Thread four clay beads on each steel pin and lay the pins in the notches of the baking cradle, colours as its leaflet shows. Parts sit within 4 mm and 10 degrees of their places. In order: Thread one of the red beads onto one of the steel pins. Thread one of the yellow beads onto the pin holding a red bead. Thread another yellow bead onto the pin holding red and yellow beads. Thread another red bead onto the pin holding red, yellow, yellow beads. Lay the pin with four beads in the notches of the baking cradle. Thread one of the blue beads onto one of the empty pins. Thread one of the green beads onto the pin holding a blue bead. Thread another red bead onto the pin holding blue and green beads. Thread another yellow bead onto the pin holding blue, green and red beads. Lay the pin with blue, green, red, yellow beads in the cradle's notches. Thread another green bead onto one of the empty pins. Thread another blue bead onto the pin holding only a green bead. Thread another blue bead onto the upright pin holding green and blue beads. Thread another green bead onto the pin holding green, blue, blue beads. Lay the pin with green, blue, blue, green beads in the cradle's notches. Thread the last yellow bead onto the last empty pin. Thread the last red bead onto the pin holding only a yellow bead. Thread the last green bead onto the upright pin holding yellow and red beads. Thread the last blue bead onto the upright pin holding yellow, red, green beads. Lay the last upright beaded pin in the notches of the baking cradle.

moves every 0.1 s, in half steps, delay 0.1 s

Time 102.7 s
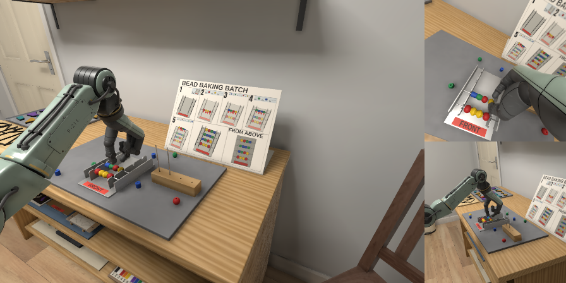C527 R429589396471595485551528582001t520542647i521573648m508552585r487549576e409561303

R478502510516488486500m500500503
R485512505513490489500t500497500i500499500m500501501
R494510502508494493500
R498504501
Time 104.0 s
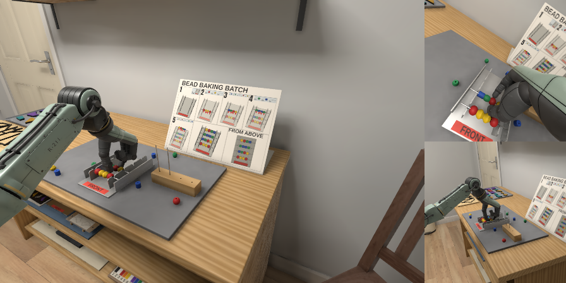C527 R425598398482598494545514588011t519535648i521577650m508553590r487549579e404564294

Rt500501500i500499500
Rt500504500i500496500
hold
Rt500504500i500495500
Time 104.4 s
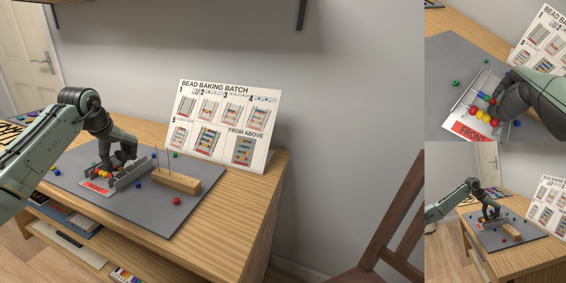C527 R425597398482598494545514588010t519536648i521576650m508553590r487549579e404564294

Rt500504500i500495500
Rt501502499i501497499m500500499r500500499
Rt501502499m500500496r500500497
Rr500500496
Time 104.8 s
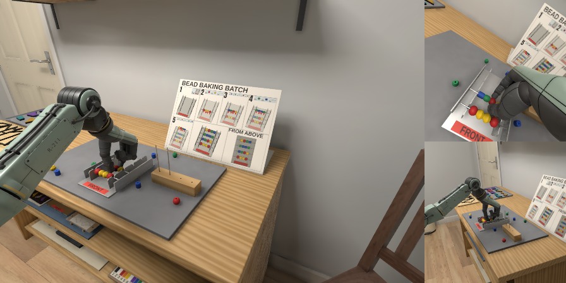C527 R425597398482598494545514588006t519538649i521573651m508553590r487549579e404564294

Rt500505499i500495499m500500496
Rm500500496r500501497
hold
hold
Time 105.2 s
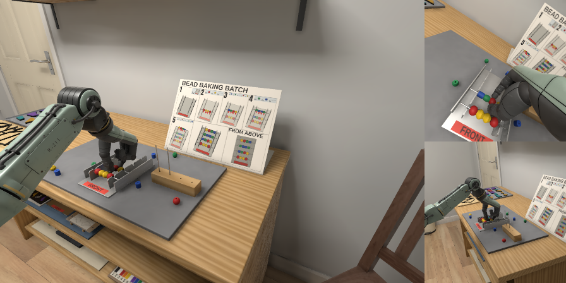C527 R425597398482598494545514588006t519538648i521573650m508553585r487549575e404564294

R502500499
R505500496
hold
hold
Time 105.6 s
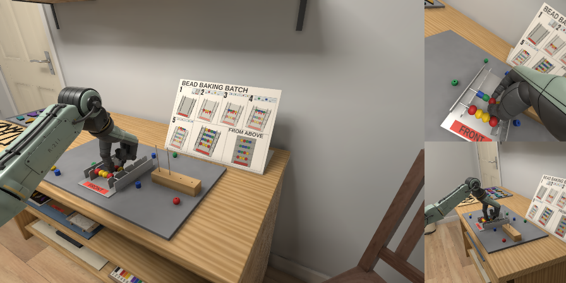C527 R426597398482598494545514588006t519538648i521573650m508553583r487550574e404564294

hold
Rt500503499i500497499
Rt500501500i500499500
Rt500499500i500501500
hold
Rt500499500i500501500
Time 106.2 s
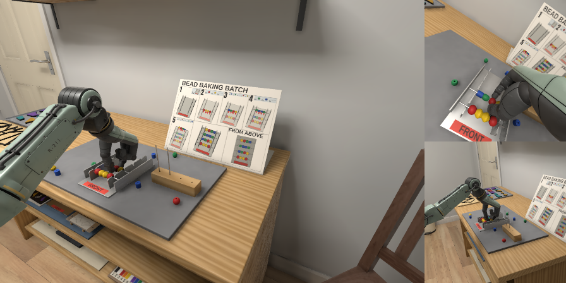C527 R426597398482598494545514588007t519537648i521574650m508553583r487550574e404564294

Rt500498500i500501500
Rt500497500i499503500
Rt500498500
hold
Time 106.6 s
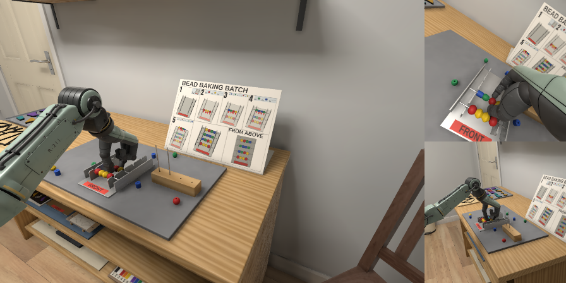C527 R426597398482598494545514588010t519535648i521576650m508553583r487550574e404564293

Rm500500503r500499503
Rm500499504r500499504
Rm500499504r500499504
Rm500500503r500500503
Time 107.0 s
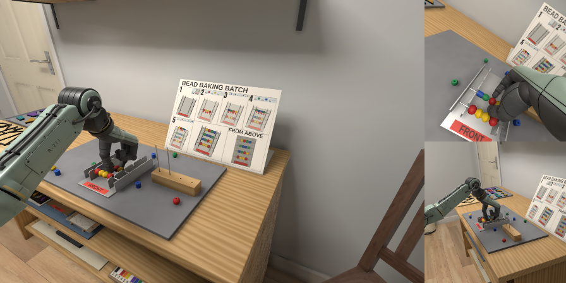C527 R426597398482598494545514588011t519535648i520577651m508552586r487549577e404564293

Rm499500503
hold
hold
Rm500501501
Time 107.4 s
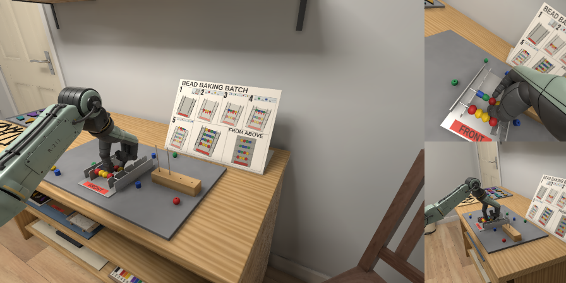C527 R426597398482598494545514588011t519535648i520577651m508552589r487549579e404564293

hold
hold
R500478500t501498500i500502499
R503458501t500496500i499505499
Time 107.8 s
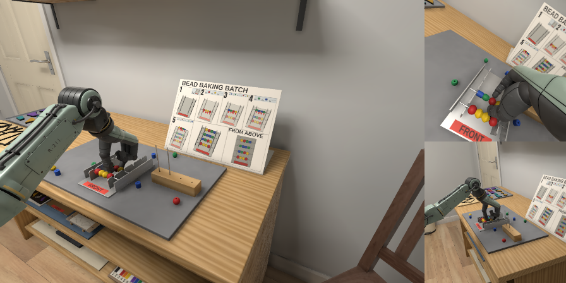C527 R426597397482598494545514588011t519535648i520577650m508553590r487549579e404564293

R515456512t500496500
R531464523500502500500
R554478541502508499500
R573492554504512499500
